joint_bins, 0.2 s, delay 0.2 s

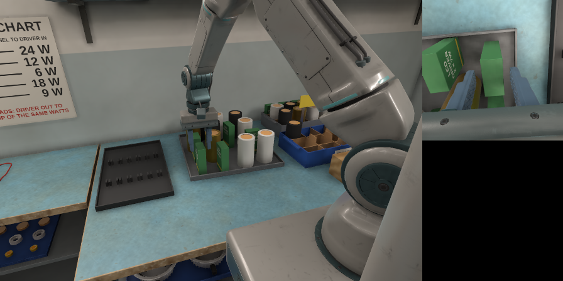R joints -31 37 -15 103 14 42 12, 542 175 101, 0 0 -100, 5 100 0, 44. Torso joints 509. Base. Camera -161 333 486, 86 -24 -45, -28 -96 -3

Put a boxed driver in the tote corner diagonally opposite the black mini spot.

128 129 128 128 128 128 128 103 128 128 128 128
